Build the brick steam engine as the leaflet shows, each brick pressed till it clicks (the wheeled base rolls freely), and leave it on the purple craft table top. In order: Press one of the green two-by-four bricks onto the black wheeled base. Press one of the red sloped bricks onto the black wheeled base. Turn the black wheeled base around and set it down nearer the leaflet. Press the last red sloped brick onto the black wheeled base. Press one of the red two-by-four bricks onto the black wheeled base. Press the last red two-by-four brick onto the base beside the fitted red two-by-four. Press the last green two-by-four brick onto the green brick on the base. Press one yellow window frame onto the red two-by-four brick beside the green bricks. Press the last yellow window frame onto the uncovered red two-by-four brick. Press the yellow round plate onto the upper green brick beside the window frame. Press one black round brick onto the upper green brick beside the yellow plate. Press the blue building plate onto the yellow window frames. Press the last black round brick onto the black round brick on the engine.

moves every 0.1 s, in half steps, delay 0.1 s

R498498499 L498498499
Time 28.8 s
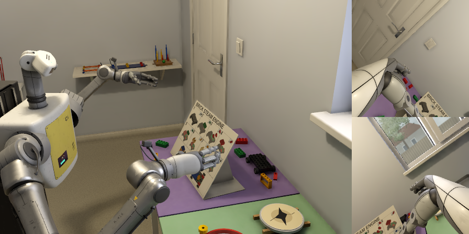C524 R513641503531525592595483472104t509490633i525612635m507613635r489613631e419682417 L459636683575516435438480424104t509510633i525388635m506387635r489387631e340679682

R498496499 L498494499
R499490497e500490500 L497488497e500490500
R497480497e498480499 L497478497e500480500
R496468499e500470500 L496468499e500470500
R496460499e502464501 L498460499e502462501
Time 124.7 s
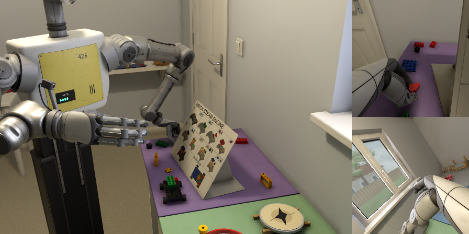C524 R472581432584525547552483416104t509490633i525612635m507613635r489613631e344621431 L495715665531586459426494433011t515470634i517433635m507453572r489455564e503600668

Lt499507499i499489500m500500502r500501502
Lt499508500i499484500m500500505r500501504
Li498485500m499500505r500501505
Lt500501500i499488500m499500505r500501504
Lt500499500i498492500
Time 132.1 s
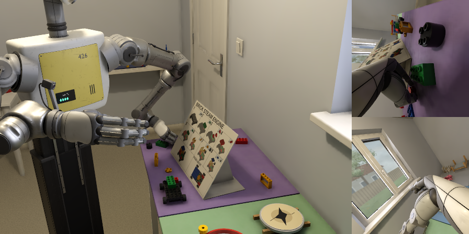C524 R472580432584525547552483416104t509490633i525612635m507613635r489613631e344621431 L493716663573567515474507596010t515469634i517433636m506453580r489457571e498610667

Lt501495500i501505500
L502504499i501505500
Lt500497499i500503499
Lt501493498i501507498m500500499r500500499
Lt501489497i501510496m500500496r500500497
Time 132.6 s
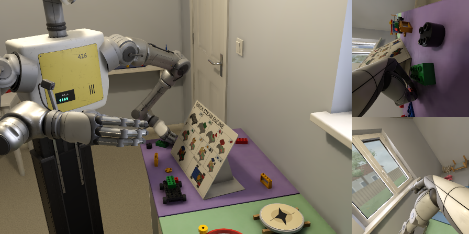C524 R472581431585525547552483416104t509490633i525612635m507613635r489613631e344621431 L493716663573566516473506596006t515468635i518439636m506453580r489457571e498610667

Lt501489497
Lt501488497i501509497m500500497r500500497
Lt501491498m500500497r500500497
Lt500492498m500500497r500500497
Lt500492498i500502499m500500497r500500497
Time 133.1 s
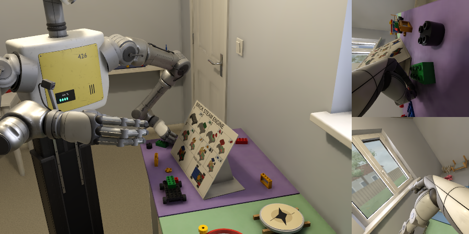C524 R472581432584525547552483416104t509490633i525612635m507613635r489613631e344621431 L493716664573566516473506596000t516463633i519448633m507453574r490457565e498610667

Lt500492498m500500497r500499497
L499504498t500492498m500500497r500499497
Lt500492498m500500497r500499497
L500500500500500500500t500492498i500502500m500499497r500499498
Lt500493498
Lt500493498i500504499m500499498r499498499
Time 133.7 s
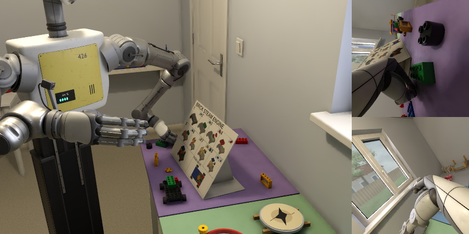C524 R472581431585525547552483416104t509490633i525612635m507613635r489613631e344621431 L493716664573566516473506596000t517461633i519448633m507453569r489455561e498610667

Lt500493498i501505498
Lt500493498
Lt500493498
Lt500499499i499497500m500500502r500501502
Lt498508500i498484502m500501508r501503507
L498500501t498515501i498476502m500500508r500501507
Lt497515501i498480501m500500504r500502507
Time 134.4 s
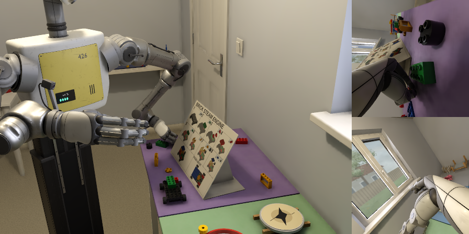C524 R472580432584525547552483416104t509490633i525612635m507613635r489613631e344621431 L493716664573566516473506596002t516464633i517439635m507452573r489456565e498610667

Lt498512501i499489500m500500502r500501505
Lt499508500m500500502
Lm500500502
L496496499t500501500m500500502
L485478496t501497500m500500502
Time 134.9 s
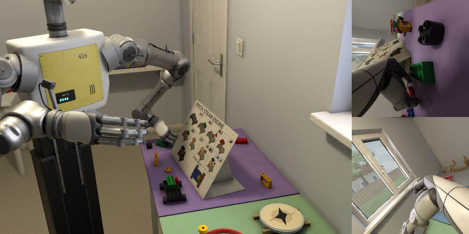C524 R472580432584525547552483416104t509490633i525612635m507613635r489613631e344621431 L493716664573567516473506596026t514480634i516423635m507452577r489457571e498610668

L471462494t501496500m500500502
L466456494
L472462496m500501501
L484478497
L494492500m500500501
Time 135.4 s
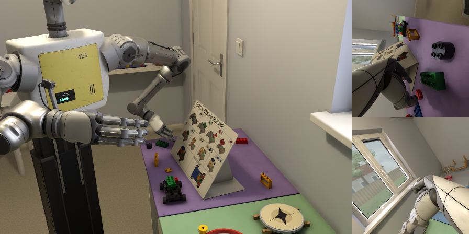C524 R472580432585525547552483416104t509490633i525612635m507613635r489613631e344621431 L487707662573567516473506596022t514476634i516422635m507453580r489457571e498605670

hold
hold
L496496505500508500500
L497494510500516500500
L499490516501526498500
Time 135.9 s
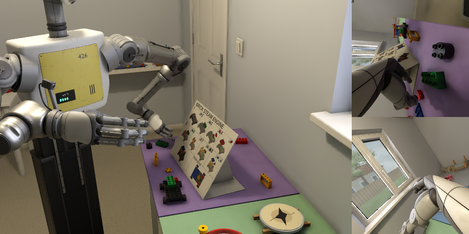C524 R472581432584525547552483416104t509490633i525612635m507613635r489613631e344621431 L487706663573567513477506597022t514476634i516422635m507453580r489457571e498605670

L502484521501532498500
L501480525500536500500e508482500
L501480525498536499500
L504482524498536499500
L504486524500536500500
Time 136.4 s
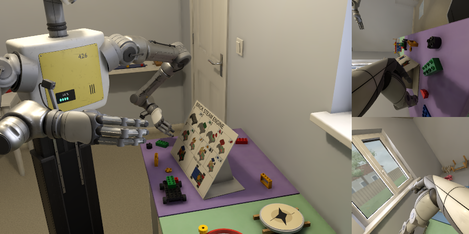C524 R472580432584525547552483416104t509490633i525612635m507613635r489613631e344621431 L487702667575566490507506600022t514476634i516422635m507453580r489457571e499601671

L508500517500534500500
L512516510500528500500
L512528501500516500500
L512530495
L507520496
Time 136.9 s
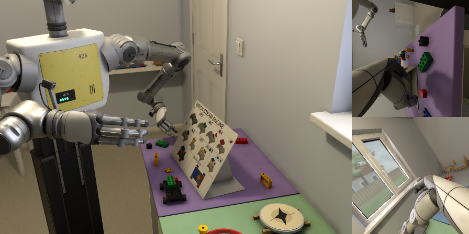C524 R472581432584525547552483416104t509490633i525612635m507613635r489613631e344621431 L490706669570566473530507595022t514476634i516422635m507453580r489457571e499601671

L502506499
hold
hold
L510516495
L520532489t501496500i500503500
L522536488
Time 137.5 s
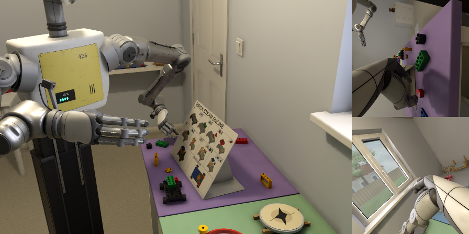C524 R472580432584525547552483416104t509490633i525612635m507613635r489613631e344621431 L492709669570566473530506595022t514476634i516422635m507453580r489457571e499603670

L521530493i500503500e504524487
L514522496t501497500i500503500
L507512496i500503500
L502504499t501497500i500503500
Li499503500
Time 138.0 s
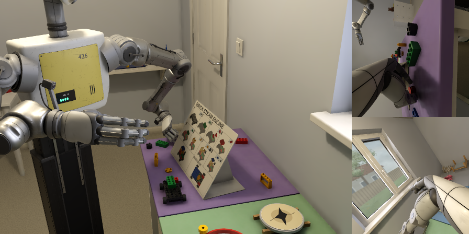C524 R472580432584525547552483416104t509490633i525612635m507613635r489613631e345621431 L497716667570566473530506595015t515471634i517427635m507453580r489457571e499609667

Lt501497500i500503500
Li500504500
Lt500496500i500504500
Li500504500
Lt501496500i501504500
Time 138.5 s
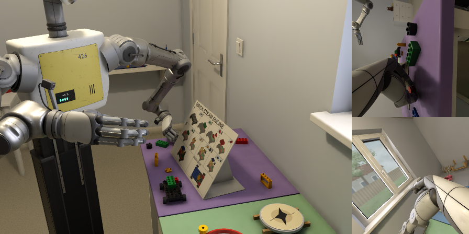C524 R472581432584525547552483416104t509490633i525612635m507613635r489613631e344622431 L497716667571566474530506595012t515470634i516432635m507453580r489457571e499609667

Lt501495500i501504500
Lt501494500i500504500
Lt501493500i500504500
Lt501492499i500504500
Lt501495499
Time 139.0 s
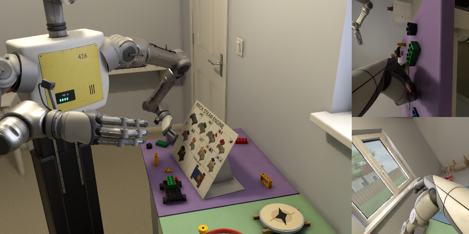C524 R472581432584525547552483416104t509490633i525612635m507613635r489613631e345622431 L497716667571566474530506595007t515468635i517437636m507453580r489457571e499608667

Lt501491497i501505498m500500499
Lt502487496i502509496m500500496r500500497
Lt502485496i502509496
Lt501486496i501508497m500500497r500500497
Lt502486497m500500497r500500497
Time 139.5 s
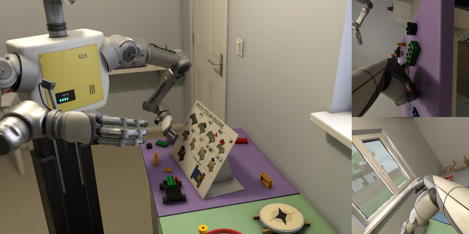C524 R472581432584525547552483416104t509490633i525612635m507613635r489613631e345622431 L497716667571566474530506595005t516467635i518441635m507453577r489457568e499608667

L499498498t502486497m500500497r500500497
L499478498t502486497i501507498m500500497r500500497
L498456499499498504500t501487496m500500497r500499497
L498454499499488512500t501490497m500500497r500499497
L499466498496480520500t501492497m500500497r500499497
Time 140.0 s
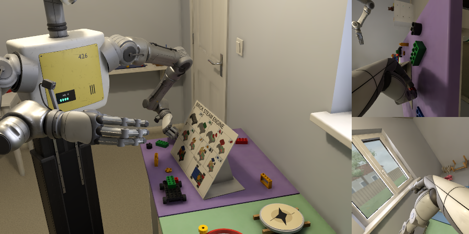C524 R472580432584525547552483416104t509490633i525612635m507613635r489613631e344622431 L497712666570567474529506595003t516465635i517438636m507452573r489456564e501604668

L501476498495474526500t500493498i501508497m500500497r500499498
L501482498495474526500t500495499i501505499m500500499r500499500
L501486496493474525500m500500501r500500502
L499488498493474525500m500500503
L501488498491472524500r500500502
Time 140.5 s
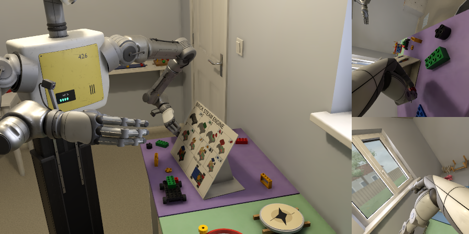C524 R472580432584525547552483416104t509490633i525612635m507613635r489613631e344621431 L497706666557581487502515599004t516466635i517438636m507452570r489455563e506593667

L499490498489472524500
L501490498487472523500e510488493
L499492498487474523500
L499494498487474523500
L499494498486472521500
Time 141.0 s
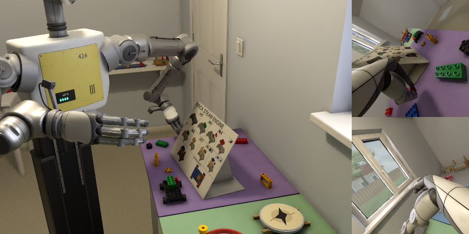C524 R472580432585525547552483416104t509490633i525612635m507613635r489613631e344621431 L497704666542590490476521595004t516466635i517438636m507452572r489455564e507590667

L499492498484472520500
L499492498484472520500
L499494498482474518500
L498494499480474517500
L496494499480472517500
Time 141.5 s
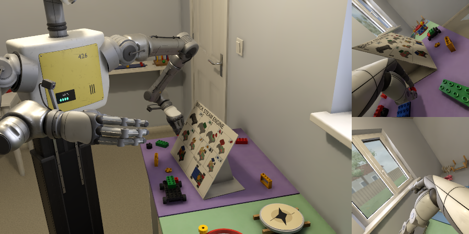C524 R472580432584525547552483416104t509490633i525612635m507613635r489613631e344621431 L497703665526595485448527581004t516466635i517438636m507452572r489455564e508589667

L496494499479472515500
L496494499479472515500
L496496501477472514500i501505498m500500501r500501501
L496496501476472512500
L496498501476474510500e494522500
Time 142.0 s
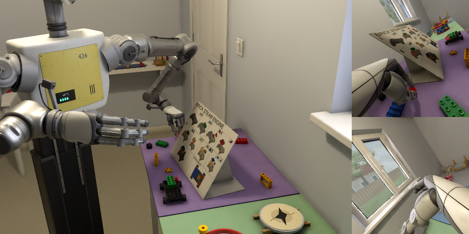C524 R472580432584525547552483416104t509490633i525612635m507613635r489613631e344621431 L496702664517594472426531559004t516466635i518439636m507452573r489455564e506591668

L496500501476474510500
L496504499476472510500
L496506501475472507500
L495508503476472505500
L495512503476474504500
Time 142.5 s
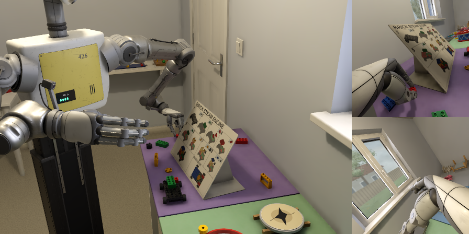C524 R472580432584525547552483416104t509490633i525612635m507613635r489613631e344621431 L495702663518588455411534531004t516466635i518439636m507452573r489456565e503597669

L496518501479478502500
L498530501487486501500
L498536499496494501500
L498524499i500506498
Li500505499
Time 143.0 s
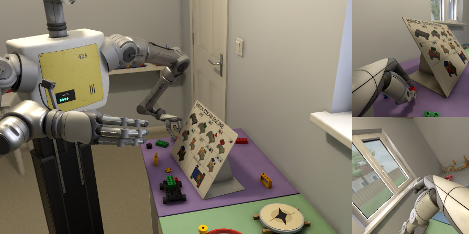C524 R472580432584525547552483416104t509490633i525612635m507613635r489613631e344621431 L495708663524580445407535511004t516466635i518439636m507452573r489456565e497607670

hold
Li501505498
L498500501
L496506501499500496500
L496512501500502492500
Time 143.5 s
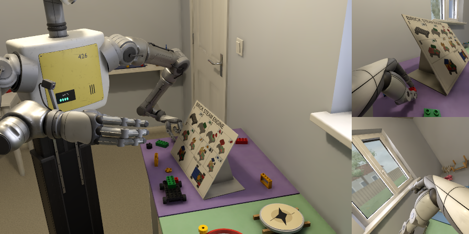C524 R472580432584525547552483416104t509490633i525612635m507613635r489613631e344621431 L495710664524581446407535511004t516466635i517439635m507452573r489456565e496609669

L494512500500502492500
L496508501500502492500
L498504501e488506505
L498504499e487500511
Le491498508
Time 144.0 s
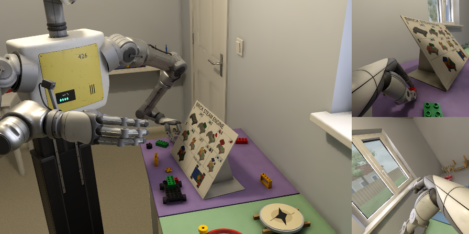C524 R472580432584525547552483416104t509490633i525612635m507613635r489613631e344621431 L495712664528579445409540512004t516466635i517439635m507452573r489456565e493612670

hold
hold
hold
Lt500497499i500503499
Lt500501500i500501500
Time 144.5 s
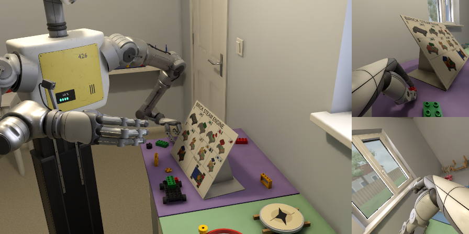C524 R472581432584525547552483416104t509490633i525612635m507613635r489613631e344621431 L495713664528579445409540512004t516466635i517438635m507452573r489456565e492612671

Li500499500
hold
Lt500501500i500499500
Li500498500
Lt499505500i499494500
Lt499507500i499490500m500500502r500501503
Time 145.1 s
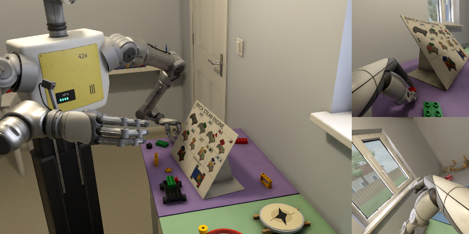C524 R472581432584525547552483416104t509490633i525612635m507613635r489613631e344621431 L495713664528579445409540512007t516468635i517437635m507452573r489456565e492612671

Lt499508499i499489500r500501505
Lt499504499m500500502
Lm500500502r500500503
Lm499500502
L496492505i500499500m499500502
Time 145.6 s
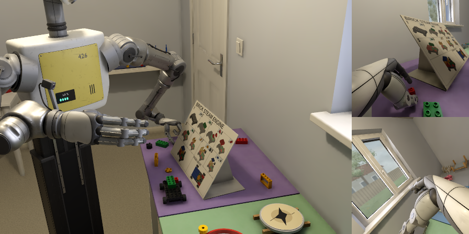C524 R472580432584525547552483416104t509490633i525612635m507613635r489613631e344621431 L495713664528579445409540512021t514475634i516424635m507452577r489457571e492612671

L493480510m500500502
L489468516m500500502
L489460518m500500502e497468518
L491460518499500498500e492464521
L490468514m500500501e497476512
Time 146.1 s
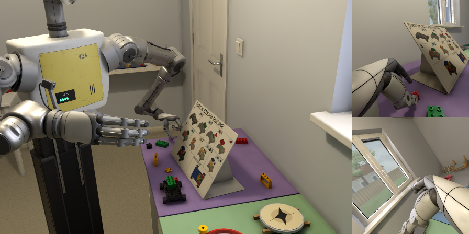C524 R472581432584525547552483416104t509490633i525612635m507613635r489613631e344621431 L493706667528579446409540512022t514476634i516423635m507452579r489457571e493607673

L493480510e501486504
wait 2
L498498499
hold
L498498501i500499501
Lt498508502i499490502
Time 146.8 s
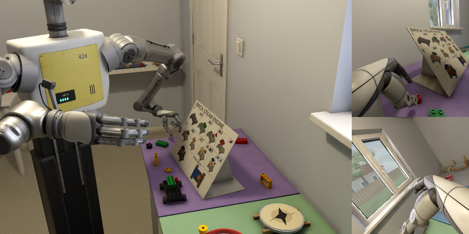C524 R472580432584525547552483416104t509490633i525612635m507613635r489613631e345622431 L492702668529579445410541512022t514476634i516423635m507453580r489457571e492603675

Lt496520502i499479501
Lt496527500i500475499
Lt496525497i501477497
hold
hold
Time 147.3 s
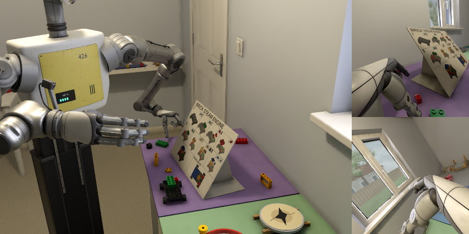C524 R472580432584525547552483416104t509490633i525612635m507613635r489613631e345622431 L492702669529579445410541512068t509506634i516391635m507452580r489457571e492603675

hold
hold
L502496501500500508500t501495501i500506501
L506494502499500516500t502491501i500509501
L513490504502500523500t502489500i500511500
L517486505502500530500t502490500i500510500
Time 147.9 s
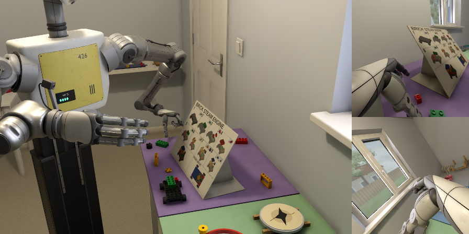C524 R472580432585525547552483416104t509490633i525612635m507613635r489613631e344622431 L493702669524580445407536512065t510505634i517395636m507452580r489457571e494601674

L521484508501500534500t502490498i500510497
L521490506499500533500t502490495i500510494
L515506500500500529500t502490492i499510491
L506524493501500525500t503491490i500509491
L500532492t502491494i500509495
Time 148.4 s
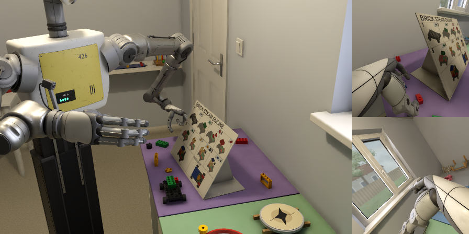C524 R472581432584525547552483416104t509490633i525612635m507613635r489613631e345622431 L497701670501584445401508511038t513487629i516413629m507452580r489457571e502589672

L499532489501500504500t502491497i501504498
L498520493i500503499
Lt499502502
Lt499504503i501505499m500501499r500500499
Lt499504499i500502500m500501500r500500501
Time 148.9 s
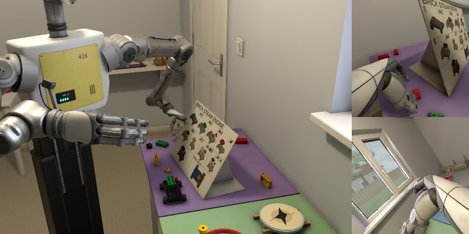C524 R472580432584525547552483416104t509490633i525612635m507613635r489613631e344621431 L497707668495584445401502511025t515478624i517422623m507453580r489457571e502592671

Lt500499498r500500501
Lt501498498m500500501
L498500501t501496499
L496516493t500498499i500501500
L494536484t500496499i501505499m500500498r500500498
L495544480t500498500i500500501m500499500r501500500
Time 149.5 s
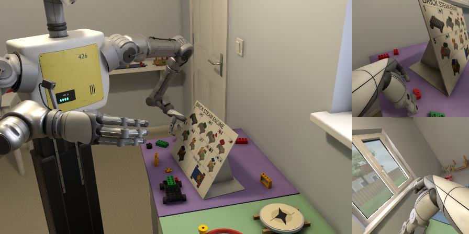C524 R472580432584525547552483416104t509490633i525612635m507613635r489613631e344622431 L497709667495584446401502511022t515477622i517424623m507453580r489457572e502594671

L497540480i500501500r501500500e496536491
L498530485i499498501m500500501r500500501e501528490
L496520491i500499500
hold
L498502499t500500501
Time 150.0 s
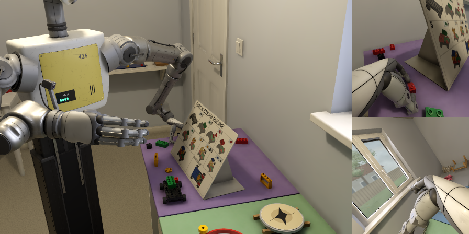C524 R472581432584525547552483416104t509490633i525612635m507613635r489613631e344622431 L497718663495584445401502511020t516475621i517425624m507453580r489457571e500602669

hold
hold
L498498499
L498494499
Lt500501501
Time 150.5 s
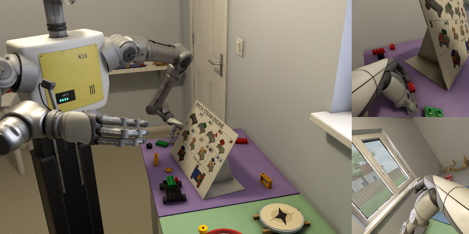C524 R472581432584525547552483416104t509490633i525612635m507613635r489613631e344622431 L497718663495584446401502511019t516474622i517425624m507453580r489457571e501602669

L498496499
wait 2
Lt500498500i500502500
Lt501494500i500505500
hold
Lt501494500i501505500
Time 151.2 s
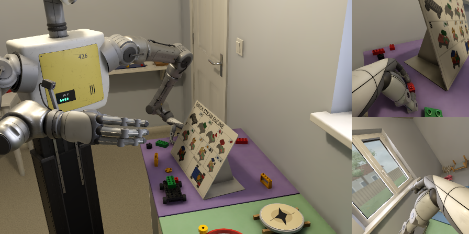C524 R472580432584525547552483416104t509490633i525612635m507613635r489613631e344622431 L497718663495584446401502511015t516472623i518427624m507453580r489457571e501601669

Lt500498499i500502499
Lt500495498i501505498m500500498r500500498
Lt500493498i501507497m500500496r500500497
Lt500493498i501508497r500500497
Lt500492498m500500497r500500497
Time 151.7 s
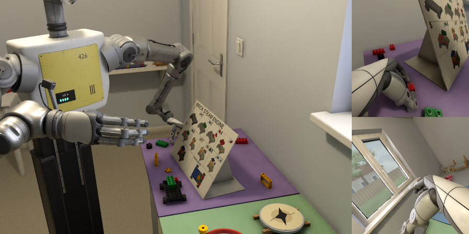C524 R472581432584525547552483416104t509490633i525612635m507613635r489613631e344622431 L497717663495584446401502511013t516470622i518428624m507453577r489457569e501601669

Lt500492498i501509497m500500497r500500497
Lt500495499i501506498m500500497r500500497
Lt500497500i501504499m500500497r500500497
Lm500500497r500499498
L496496501m500499498
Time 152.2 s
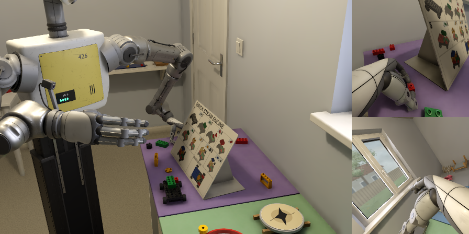C524 R472580432584525547552483416104t509490633i525612635m507613635r489613631e344622431 L497717663495584446401502511013t516470622i518428624m507453572r489456564e501601669

L488476505m500499500r500499500
L476452512
L463428514500504500500
L455418512498510499500i500505498
L460424501497522497500t500496499r500499499
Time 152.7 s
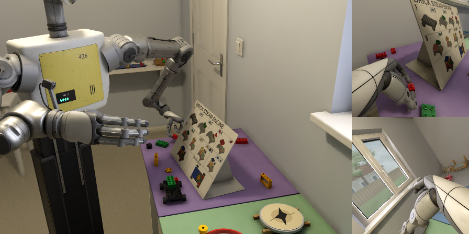C524 R472580432584525547552483416104t509490633i525612635m507613635r489613631e344622431 L491706665494584446401502513013t516470622i518428624m507452572r489455564e501594671

L470440489497532495500t500495499i501506498m500500499
L478452483497538495500t500494498i501507497m500500498r500499498
L480458484497540497500t500493498i501508497m500500497r500499498
L482460482495540496500t500492498i501509497r500499498
L483460480495540496500t500492498
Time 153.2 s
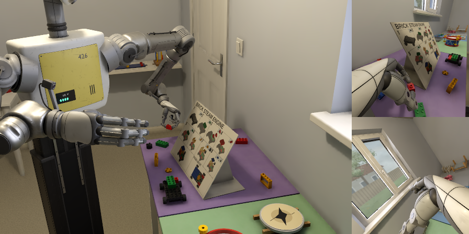C524 R472581432584525547552483416104t509490633i525612635m507613635r489613631e345622431 L484691662480584449411506545013t516469622i518428624m507452569r489453561e504580671

L481460480495540496500t500493498m500499499
L483460480497540497500t500493498
L483462479497540497500
L484464477495540496500
L483466472494538498500
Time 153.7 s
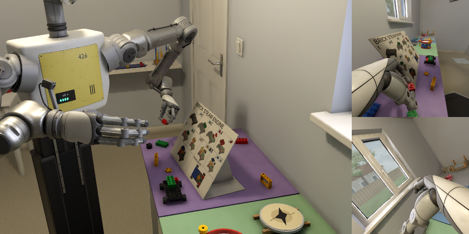C524 R472580432585525547552483416104t509490633i525612635m507613635r489613631e344622431 L479682657467583456430510571014t516470622i518429624m507451568r489453561e506571669

L482468470496538499500
L482468468496540499500
L483470466494540498500
L483474464494540498500
L484478462496540499500
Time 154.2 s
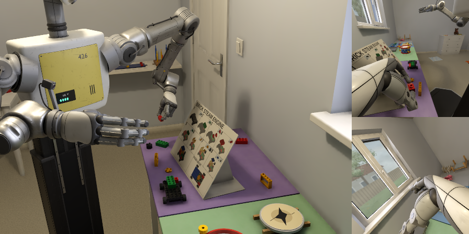C524 R472581432585525547552483416104t509490633i525612635m507613635r489613631e344622431 L474674649455583467459514590014t516470622i518429624m507451568r489453561e509560665

L484480462496540499500
L484480460496540499500
L483482458496540501500
L483484458498540501500t500493498i502509496r500500499
L485486458498538499500t500493498
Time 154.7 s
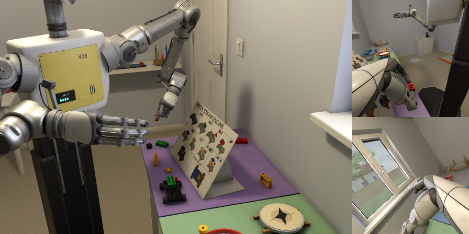C524 R472581432585525547552483416104t509490633i525612635m507613635r489613631e344622431 L470669639446582482494517598014t516470622i518429624m507451568r489453561e510551662

L484486456496538499500t500493498
L484488454496540501500t500492498
L486490454498540501500t500492498
L486492454498538501500t500493498
L484492454498538501500t500493498
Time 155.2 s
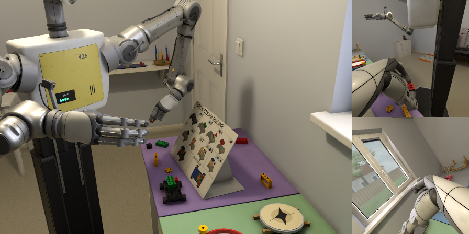C524 R472581432584525547552483416104t509490633i525612635m507613635r489613631e344622431 L466666628443582501530519594014t516470622i518429624m507451568r489453560e510547659

L482492453498538501500
L484494454498538501500t500493499i501508497
L484494454499538502500t500492498i501509496
L484496454499540502500t500492498
L484496454499540502500t500492498
